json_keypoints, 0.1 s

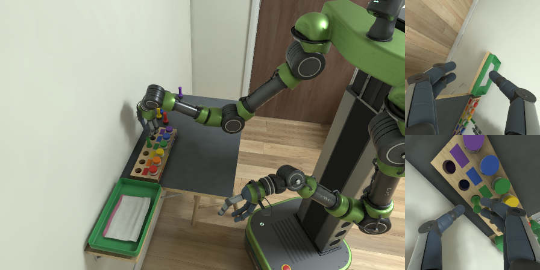R 667 -446 106, 3 3 -100, -47 88 2, 28, tips 0 -23 145, 12 22 147, -12 22 147. L 499 110 162, 71 0 -71, 71 0 71, 60, tips 0 39 145, 12 -38 146, -12 -38 147. Base. Camera 764 595 1045, -24 -69 -69, -95 33 0
{"right": {"points": [663.5, -450.1, 225.7, 677.9, -467.5, 105.4, 655.6, -425.1, 106.2], "thumb": [0.0, -23.1, 145.3], "index": [11.5, 22.0, 146.8], "middle": [-11.5, 21.6, 146.6]}, "left": {"points": [414.5, 109.2, 246.7, 527.6, 109.7, 190.2, 471.3, 109.6, 133.7], "thumb": [0.0, 39.2, 145.4], "index": [11.5, -37.6, 146.4], "middle": [-11.5, -37.9, 146.7]}, "base": [0.0, 0.0, 0.000]}

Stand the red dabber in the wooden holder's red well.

{"right": {"points": [645.4, -474.4, 229.7, 655.6, -494.8, 109.4, 640.1, -449.1, 110.0], "thumb": [0.0, -23.2, 145.2], "index": [11.5, 22.1, 146.8], "middle": [-11.5, 21.7, 146.6]}, "left": {"points": [414.5, 109.0, 246.7, 527.7, 109.6, 190.3, 471.2, 109.5, 133.7], "thumb": [0.0, 39.4, 145.4], "index": [11.5, -38.0, 146.4], "middle": [-11.5, -38.2, 146.7]}}
